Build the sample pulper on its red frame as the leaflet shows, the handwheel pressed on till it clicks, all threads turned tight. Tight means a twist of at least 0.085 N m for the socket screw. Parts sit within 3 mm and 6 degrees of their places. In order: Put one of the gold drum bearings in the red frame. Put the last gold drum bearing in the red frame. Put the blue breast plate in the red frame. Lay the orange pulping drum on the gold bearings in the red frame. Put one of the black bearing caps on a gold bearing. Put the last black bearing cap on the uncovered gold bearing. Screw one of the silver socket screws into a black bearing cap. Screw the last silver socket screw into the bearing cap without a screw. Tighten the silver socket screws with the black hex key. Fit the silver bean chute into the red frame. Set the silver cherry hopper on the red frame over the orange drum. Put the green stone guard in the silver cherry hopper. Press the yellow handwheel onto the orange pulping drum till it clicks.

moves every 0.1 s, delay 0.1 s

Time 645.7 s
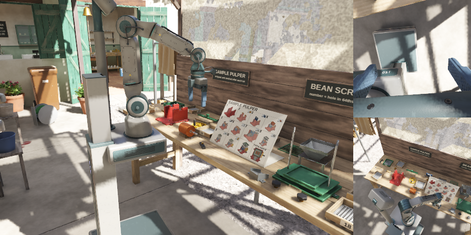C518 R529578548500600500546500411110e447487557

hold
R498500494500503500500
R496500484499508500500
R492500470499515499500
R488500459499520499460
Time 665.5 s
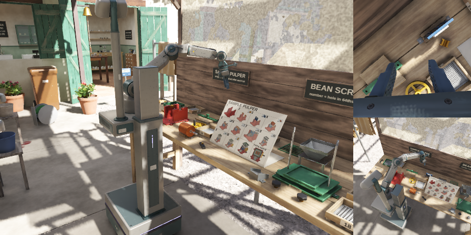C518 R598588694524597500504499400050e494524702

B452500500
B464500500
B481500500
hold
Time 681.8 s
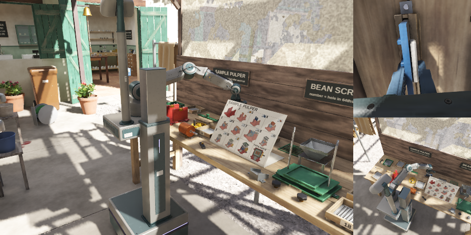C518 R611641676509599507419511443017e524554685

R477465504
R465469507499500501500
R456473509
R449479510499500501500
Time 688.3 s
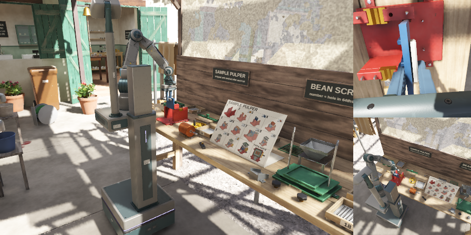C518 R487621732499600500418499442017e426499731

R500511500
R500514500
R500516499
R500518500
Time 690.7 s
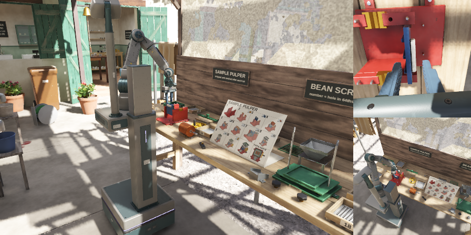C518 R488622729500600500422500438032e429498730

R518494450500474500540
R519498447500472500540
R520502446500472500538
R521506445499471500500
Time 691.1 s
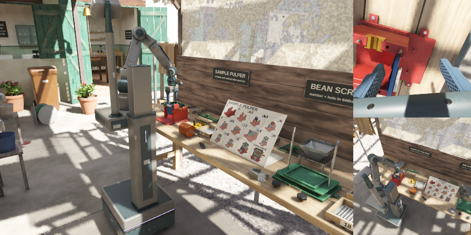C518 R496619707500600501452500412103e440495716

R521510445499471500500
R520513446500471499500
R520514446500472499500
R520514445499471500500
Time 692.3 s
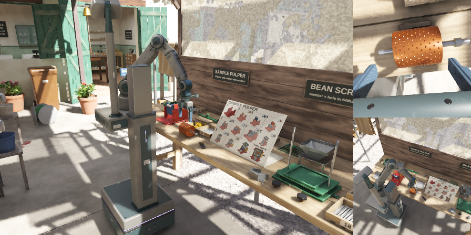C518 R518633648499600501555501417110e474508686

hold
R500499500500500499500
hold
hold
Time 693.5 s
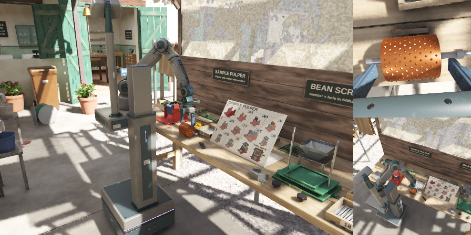C518 R521643647500600500558500418110e481514683

R500507500
hold
hold
R500500500500500500460
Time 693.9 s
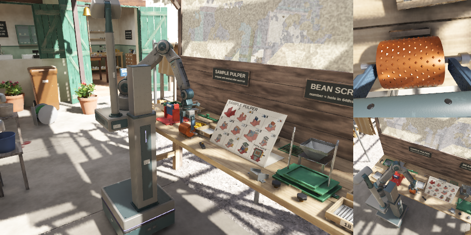C518 R521647647500600500558500418110e483517682

R500500500500499500460
R500500500500499500460
R500500500500500500490
R500500500500500500490
R500500500500500500490
hold
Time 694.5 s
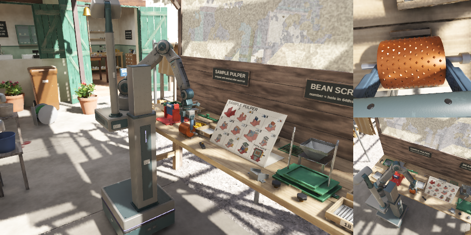C518 R521647647500600500558500419090e483517682

hold
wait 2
R500494500
R500487500
R500477501
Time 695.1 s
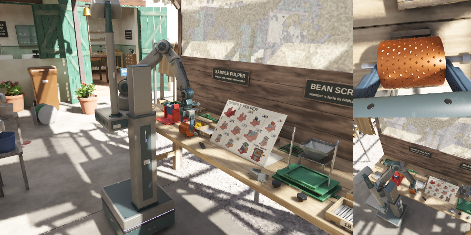C518 R521646647500600500558500419090e483516682

R499469504
R497465513
R495465523
R493467535
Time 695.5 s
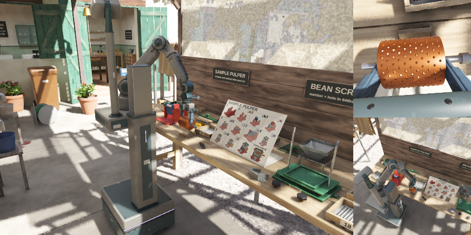C518 R520634651500600500558500419090e476510686

R491469545
R489472551
R488474554
R488474554
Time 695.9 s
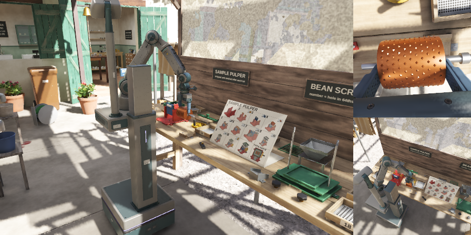C518 R516622669500600500558500419090e463501696

R489474554
R489474554
R488474555
R488476555
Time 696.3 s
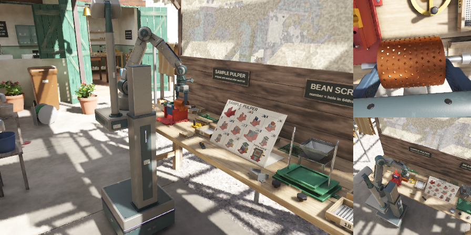C518 R511612692500600500558500419090e449495702

R488479555500501500500
R488487556
R488495557
R488504555
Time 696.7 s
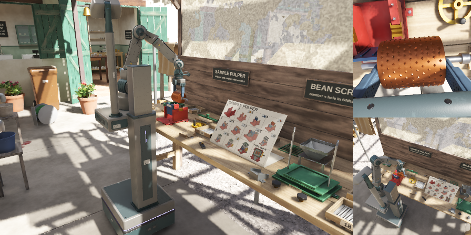C518 R506606715500600500557500418090e438492705

R489510551
R491515542
R493518531
R496520517
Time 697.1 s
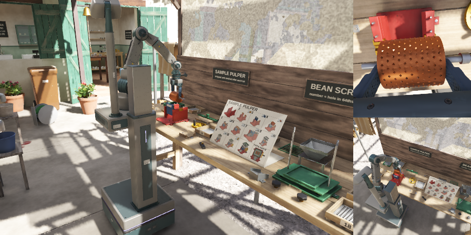C518 R502611734500600499557499418090e438494713

R499522506
R500521500
R500519499
R500513500
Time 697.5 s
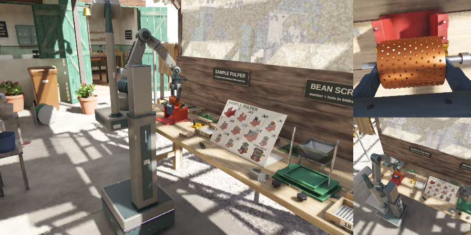C518 R501620737500600500557500418090e443497720

R500508499
R500503500
hold
hold
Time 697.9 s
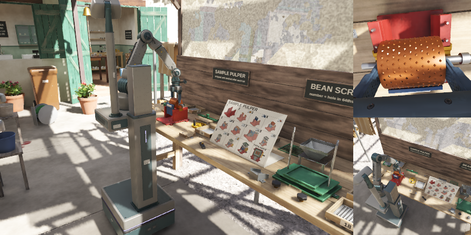C518 R501624737500600500557500418090e445499722

hold
R500498499
R499499498
R499501498501499501500
R499503499
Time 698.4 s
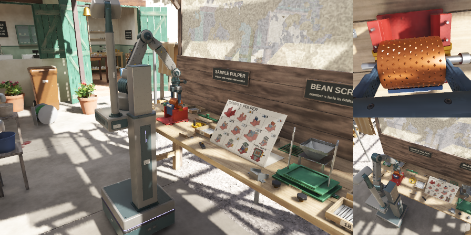C518 R501624737500600500558500418090e445499722

R500504499
R500504500
R500505500
R500506500
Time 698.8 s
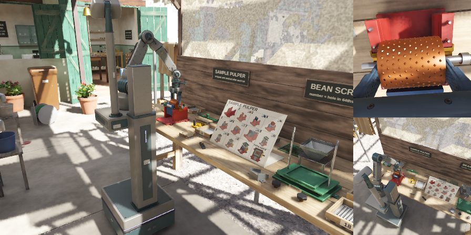C518 R501627737499600501558501419090e447500722

R499507500
R499507500
R500507499
R500505499
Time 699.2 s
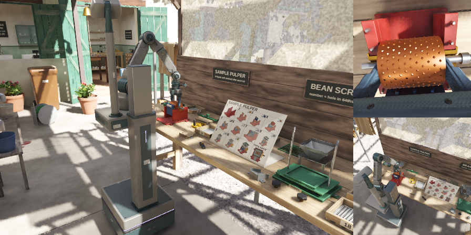C518 R501631737499600501558501419090e449502724

R500502500
hold
hold
hold
R500502500500500500512
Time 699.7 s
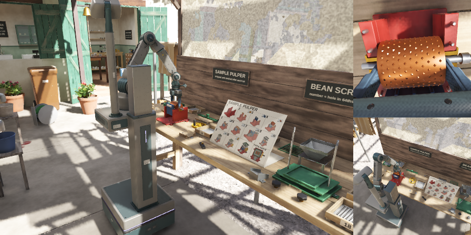C518 R501632737500600500558500419090e450502725

hold
hold
hold
R499499500
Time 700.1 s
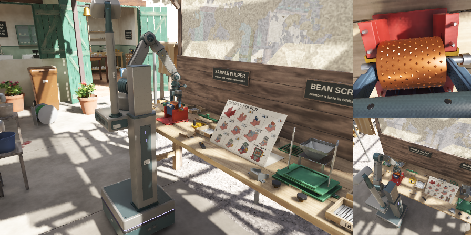C518 R501632737500600500558500418102e450503725

R500493500
R500486500
R500478499
R500473497
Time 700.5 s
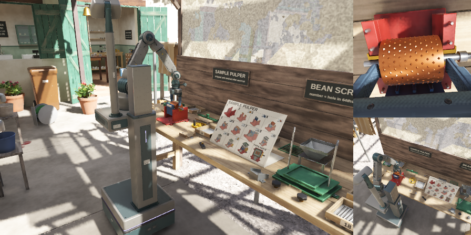C518 R501628737500600500558500418102e448501724

R503473489500501500500
R507477478500502500500
R512484464500503501500
R516490453500505501500
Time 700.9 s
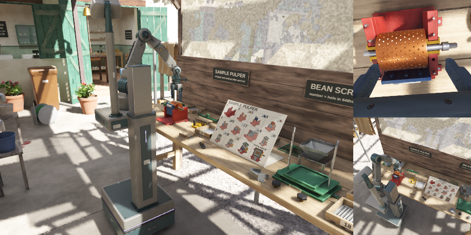C518 R503618731500600500557500417102e443497717

R518496445500506500500
R517499445500505500500
R511501464500503500500e509502497
R505501486e502503508
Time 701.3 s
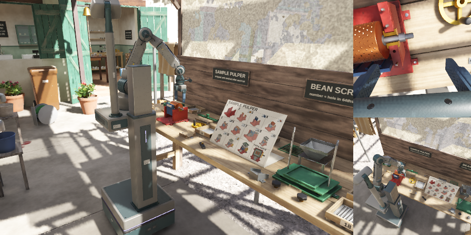C518 R510616709499600501550501414102e447496710

R500500500499500500503e498503513
R504503487499502500500e505504507
R512507464500504500500
R517511448500505500500
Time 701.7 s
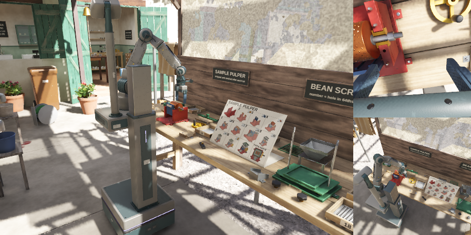C518 R511617704499600500548501413105e448497713

R518513444500505500500
R517514446500505499500
R517514446499506499500
R518514446499506500500
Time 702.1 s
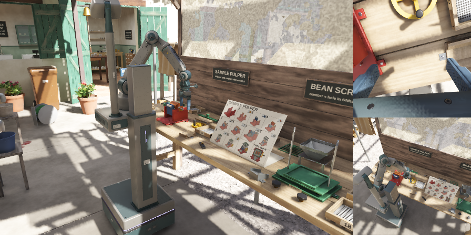C518 R519623682500600501542501409105e460502708

R517514446500505500500
R517514446500505500500
R517514445500505500500
R517514446500505500500
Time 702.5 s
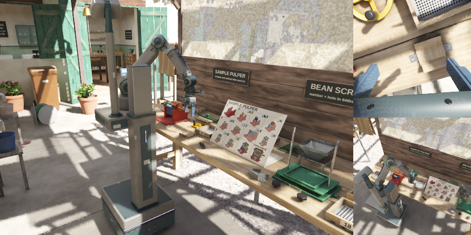C518 R526629659499600501534501406105e474509699

R517514446500506499500
R517513446499506499500
R517514446499505499500
R517514447500505500500
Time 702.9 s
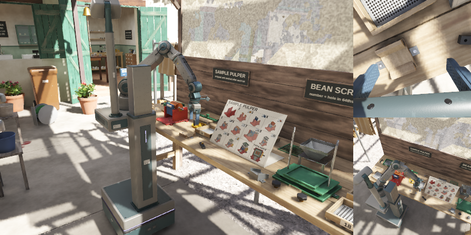C518 R534635634499600500526500404105e487521684

R517514446500505500500
R517513447500505500500e519534470
R516513449499505499500e518536472
R514512457499505499500
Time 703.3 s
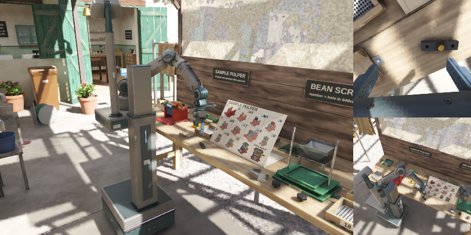C518 R541641612499600501519501402105e496535670

R510509466
R506505480500502500500
R502502492
R501500499
